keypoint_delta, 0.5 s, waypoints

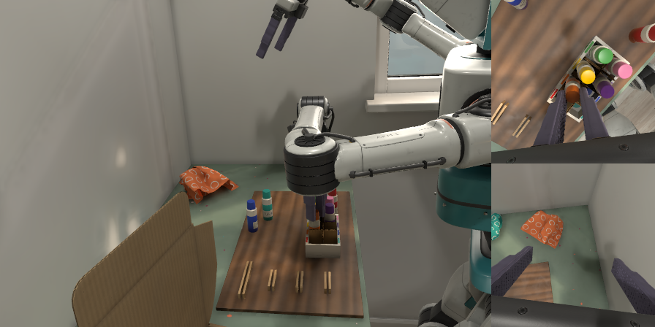R 61 190 1372, -45 87 22, 44 0 90, 128. L 133 530 965, 1 100 -1, 81 0 59, 21. Base. Camera 631, -3 37 93, 100 7 0

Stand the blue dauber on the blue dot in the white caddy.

R500501500 L500501500512499510488499492 B500500500
